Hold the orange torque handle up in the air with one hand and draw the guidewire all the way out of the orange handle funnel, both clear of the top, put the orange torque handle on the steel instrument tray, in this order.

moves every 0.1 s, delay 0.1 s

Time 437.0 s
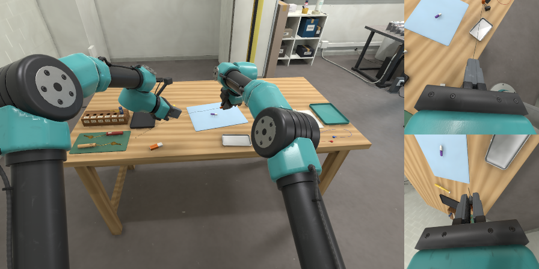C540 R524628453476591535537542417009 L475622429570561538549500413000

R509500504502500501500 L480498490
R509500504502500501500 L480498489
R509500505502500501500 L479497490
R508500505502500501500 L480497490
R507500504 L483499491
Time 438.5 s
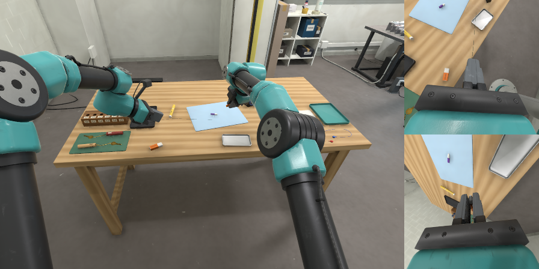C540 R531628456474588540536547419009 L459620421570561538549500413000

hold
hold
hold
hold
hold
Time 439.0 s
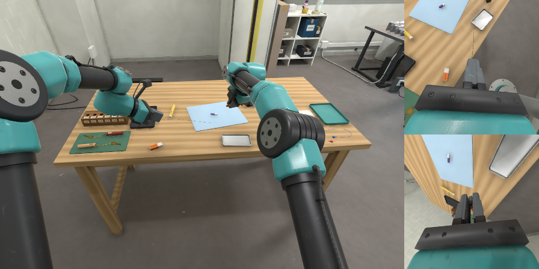C540 R531628456474588540536547419009 L459620421570561538549500413000

hold
hold
hold
hold
hold
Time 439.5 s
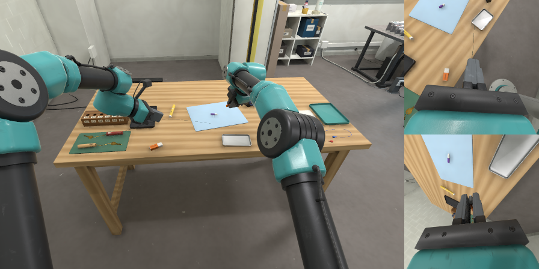C540 R531628456474588540536547419009 L459620421570561538549500413000

hold
hold
R501503499499501500500 L501503506500501500500
R502507498498502499500 L504508514500502500500
R503514496496504498500 L507516525500504500500
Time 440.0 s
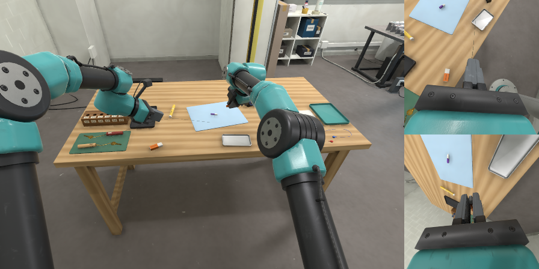C540 R531629456475588539536546419009 L459621423570561538548500412000

R503518495494506497500 L509520534500505500500
R504521494492507496500 L511525541500506500500
R505522493492508496500 L512526543500506500500
R506525493492508496500 L511529541500506500500
R505529493491508496500 L510532539501505500500
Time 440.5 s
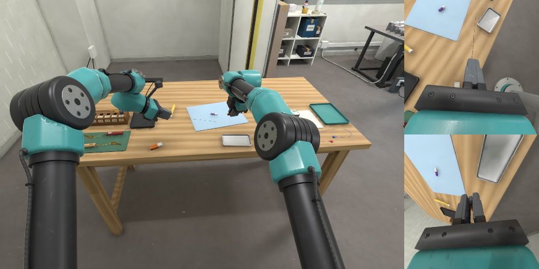C540 R534639453485594530527534410009 L465633443573561530538499408000

R505534493490508495500 L509536535
R505537493491509495500 L508539532
R504541493491509495500 L507543529500500499500
R504539494492507496500 L506542524
R503538496494505497500 L505541517
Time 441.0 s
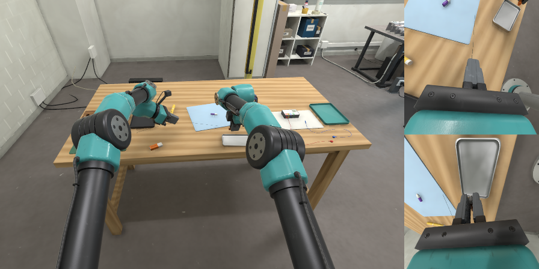C540 R536659449496599515514516402009 L470653460575561527534499406000

R502535497497504498500 L503538510
R501528499 L501530505
R500520500 L500522502
R500511500 L500512500
R500505500 L500506499
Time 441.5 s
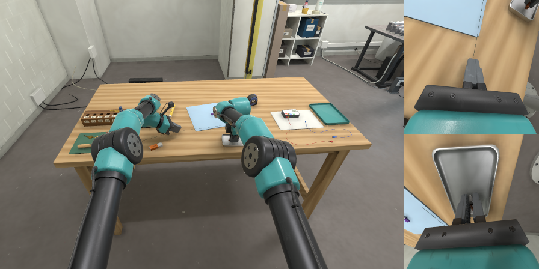C540 R537674448499599511510511401009 L471670464575560527534500406000

R500502500 L500502500
L500501500
hold
hold
R499501500499500500513 L500500500500500500524
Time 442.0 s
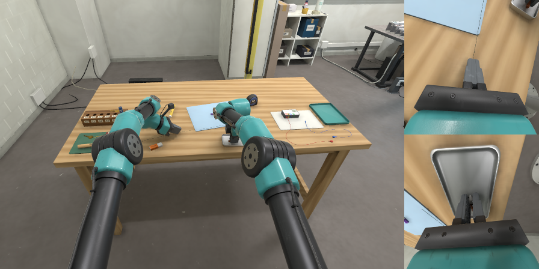C540 R537675448499599512510512401009 L471671464575560527535500406000

hold
hold
hold
hold
hold
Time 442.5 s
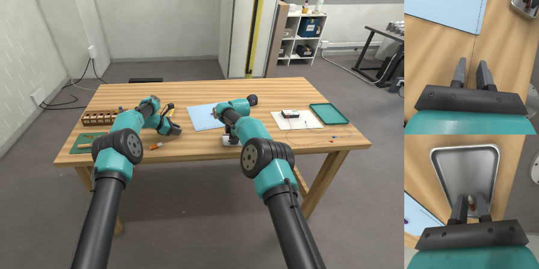C540 R537675448499599511510511401022 L471671464575560527535500406024

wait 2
R500499500 L500499500
R500496499 L500496500
R500492498 L500492499
R501483496 L499483497
R501474493 L498474494
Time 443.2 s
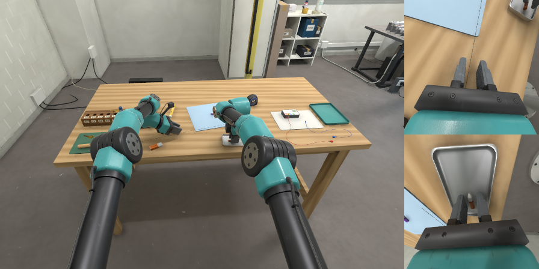C540 R537672448499599511510511401022 L471668463575560527535500406024

R502466488 L495465488
R504462482 L493462483
R505459479 L491459481
R504463479 L492463481
R503471483 L493471485
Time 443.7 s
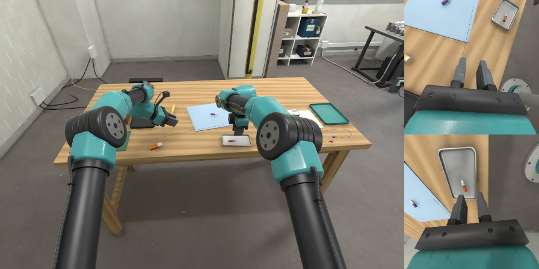C540 R538653439499599511510511401022 L467649456575560528535500406024

R502481490 L496481491
R501492495 L498492496
L500497498
hold
hold
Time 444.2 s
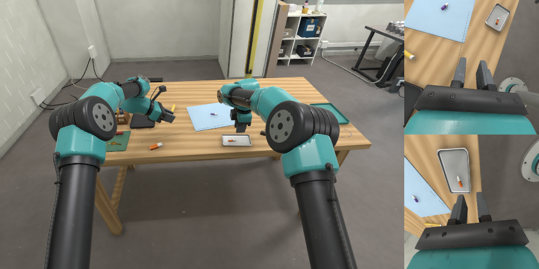C540 R539646435499599511510511401022 L466642452575560528535500406024

hold
hold
hold
hold
hold
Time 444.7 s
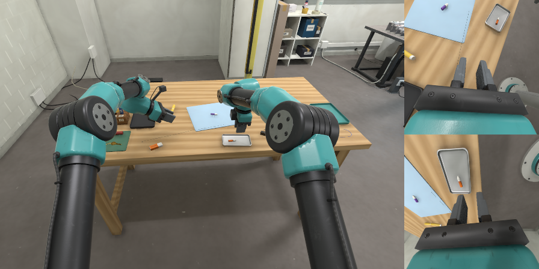C540 R539646435499599511510511401022 L466642452575560527535500406024

hold
hold
hold
hold
hold
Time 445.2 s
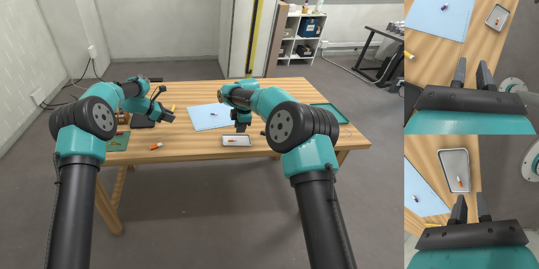C540 R539646435499599511510511401022 L466642452575560527535500406024

done
